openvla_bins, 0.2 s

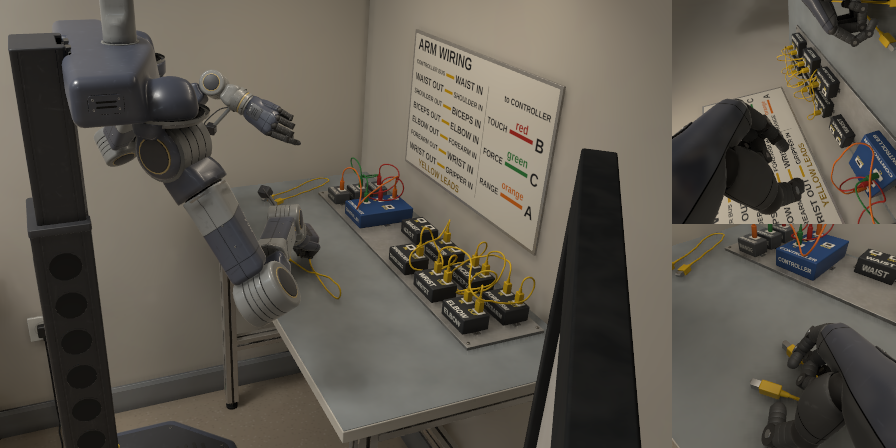R -116 68 1722, -40 57 72, 73 -27 62, 25, tips 17 19 106, 16 75 108, 6 44 75, -10 40 66, -21 39 60. L -111 -217 1797, 76 36 54, -39 -41 82, 20, tips 15 -23 124, 15 -71 126, 6 -44 74, -10 -41 66, -21 -39 60. Base. Camera 1637, 3 -90 -43

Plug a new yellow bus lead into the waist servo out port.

124 132 135 128 128 128 51 128 132 128 129 124 128 128 128 128 128 128 128 128 128 128 128 128 128 128 128 128 53 128 128 128 128 128 128 128 128 128 128 128 128 128 128 128 128 128 128
